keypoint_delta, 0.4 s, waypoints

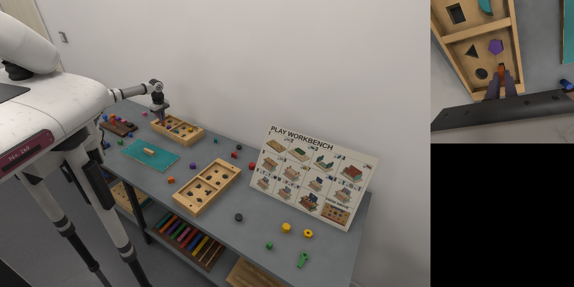R -346 758 1246, 0 100 1, -64 0 -77, 11. Base. Camera 1651, -2 61 80, 100 3 0

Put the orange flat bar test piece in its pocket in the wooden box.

R500522499497501498503501504 B500500500
